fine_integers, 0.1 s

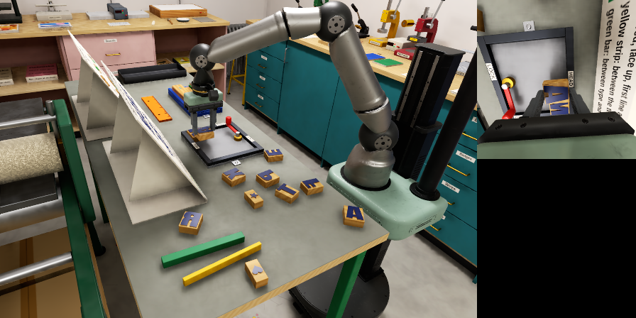R 505 -295 68, 0 0 -100, 100 -1 0, 50. Base. Camera 891 556 556, -44 -72 -54, -87 50 5
50484,-29528,6785,-22271,-22119,-4,4967,0,0,0

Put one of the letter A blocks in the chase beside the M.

50484,-29528,6385,-22274,-22116,-7,4090,-1,-6,0
